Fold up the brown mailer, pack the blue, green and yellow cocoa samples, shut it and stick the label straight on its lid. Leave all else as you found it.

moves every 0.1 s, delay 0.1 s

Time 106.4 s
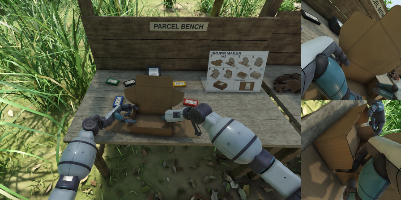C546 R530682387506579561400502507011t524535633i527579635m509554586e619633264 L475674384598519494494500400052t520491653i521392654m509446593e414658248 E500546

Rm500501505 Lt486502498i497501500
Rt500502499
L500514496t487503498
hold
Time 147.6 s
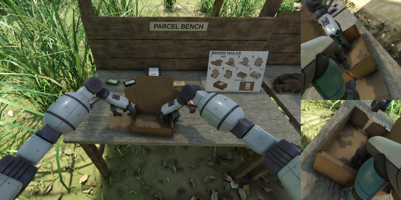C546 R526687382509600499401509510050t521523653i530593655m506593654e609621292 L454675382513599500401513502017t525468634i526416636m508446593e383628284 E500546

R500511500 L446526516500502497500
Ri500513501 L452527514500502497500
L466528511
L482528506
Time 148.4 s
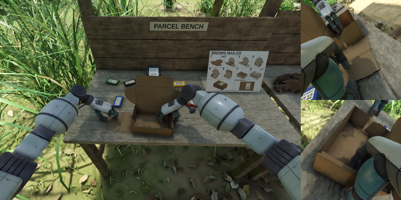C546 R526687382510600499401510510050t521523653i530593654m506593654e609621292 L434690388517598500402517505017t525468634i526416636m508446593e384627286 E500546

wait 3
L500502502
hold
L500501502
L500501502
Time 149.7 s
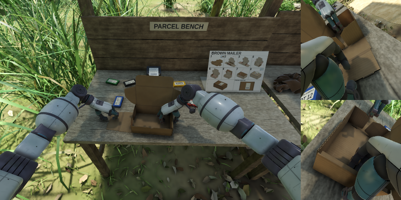C546 R526687382510600499401510510050t521523653i530593654m506593654e609621292 L434691388517599500402517505017t525468634i526416636m508446593e384627287 E500546

Ri499513502 L500508501
L499508501
L499507501
R500512500 L499507501
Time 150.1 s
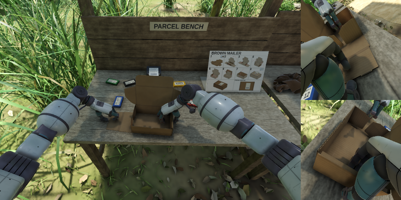C546 R526687382510600499401510510050t521523653i530593655m506593654e609621292 L434694388517599500402517505016t525467633i526416636m508446593e385627287 E500546

L500501501t499501500
hold
Ri499513500
Ri499514500
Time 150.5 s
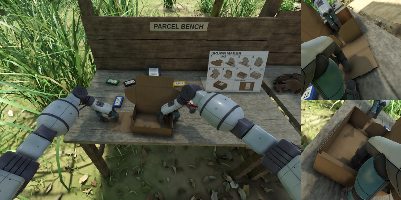C546 R526687382509600499401509510050t521523653i530592655m506593654e609621292 L434694388517599500402517505017t524468633i526416636m508446593e385627287 E500546

L500501502
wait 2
L503502501
Ri500514501 L505502501
L506502501
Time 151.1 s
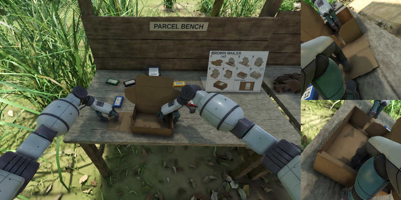C546 R526687382510600499401510510050t521523653i530593654m506593654e609621292 L434694388517599500402517505017t524468633i526416636m508446593e385628287 E500546

L505501501
L505502500
L505502500
L506502501
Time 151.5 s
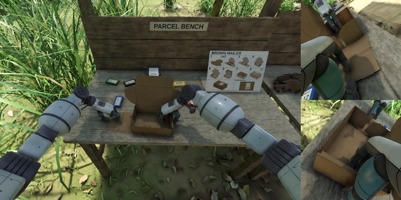C546 R526687382510600499401510510050t521523653i530593654m506593654e609621292 L436693388517599500402517505017t524468633i526416636m508446593e386628287 E500546

L499502501t501499500
Lt501498499
hold
hold
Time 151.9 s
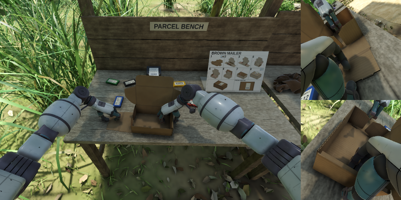C546 R526687382510600499401510510050t521523653i530593654m506593654e609621292 L436694388517599500402517505017t524468633i526416636m508446593e386628286 E500546

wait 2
L503501501499501499500
L506501501499502499500
L506500501499502498500t501498500
Ri499514501 L505498501499501496500
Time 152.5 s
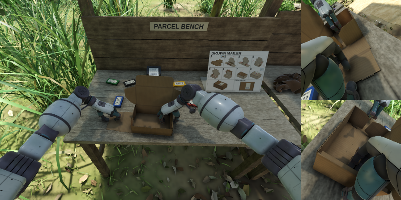C546 R527687382510600499401510510050t521523653i530593654m506593654e609621292 L437693388518598499402518506019t524470634i526416636m508446593e387628287 E500546

L503495501499500491500t500496499
L502492501499500486500t500495498
L503489501499500483500t500494497
L503488501499500481500t500493497
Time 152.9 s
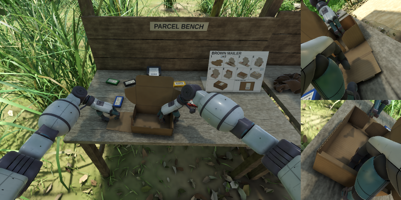C546 R527687382510600499401510510050t521523653i530593654m506593654e609621292 L437690388531595498405531506020t524471635i526416636m508446593e388628288 E500546

L505487500499500481500t500492497
L507488500498501481500t500492497
L509489500498501483500t500492497
Ri499515501 L511490501499501484500
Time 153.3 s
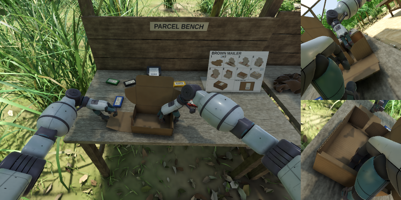C546 R527687383510600499401510510050t521523653i530593654m506593654e609621293 L439683388554584496416554506018t524469632i526416636m508446593e392629289 E500546

L512491500499500484500t501494499
L513492500498500484500
L513496500498500487500
L515499500499500491500t501501503
